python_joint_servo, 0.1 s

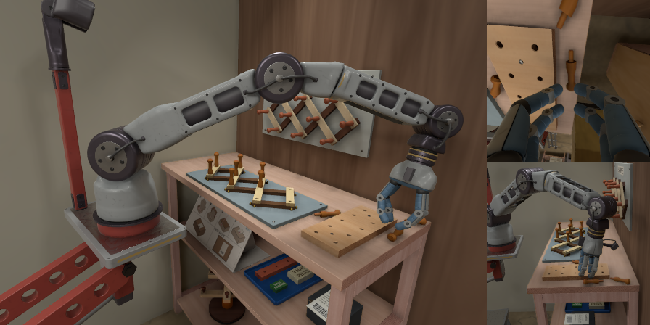R joints 49 59 51 -7 86 46, 725 -537 55, -25 12 -96, -7 -99 -10, 16, tips 18 -16 147, 18 16 147, -18 16 147, -18 -16 147. Torso joints 375. Base. Camera 18 -700 371, 69 67 -28, 70 -71 2
arm.servo_j([0.854, 1.022, 0.883, -0.115, 1.494, 0.795])
arm.gripper.move(0.016)
arm.move_thumb(0.018, -0.016, 0.147)
arm.move_index(0.018, 0.016, 0.147)
arm.move_middle(-0.018, 0.016, 0.147)
arm.move_ring(-0.018, -0.016, 0.147)
torso.move(0.375)
base.move(0.000, 0.000, 0.000)

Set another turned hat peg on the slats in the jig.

arm.servo_j([0.889, 0.947, 1.028, 0.011, 1.298, 0.741])
arm.move_thumb(0.018, -0.017, 0.147)
